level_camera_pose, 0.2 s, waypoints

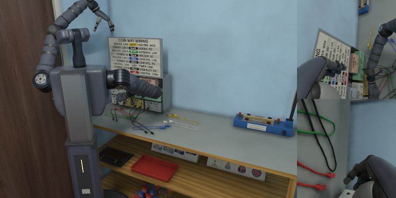R -260 772 1994, -12 70 70, -99 -1 -15, 18, tips 15 24 124, 15 70 125, 6 44 74, -10 40 66, -21 39 60. L -313 149 1768, -17 97 15, -98 -15 -15, 96, tips 15 12 123, 21 -106 124, 4 -106 125, -13 -107 122, -28 -104 102. Base. Camera 1599, -1 35 94, 100 3 0
R435693749488570570401499485018t500500500i500500500m500500500r500500500l500500500 L422537692483597515402485485096t500500500i500500500m500500500r500500500l500500500 B500500500

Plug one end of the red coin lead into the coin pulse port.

R435700749491571570401500487018i500500499
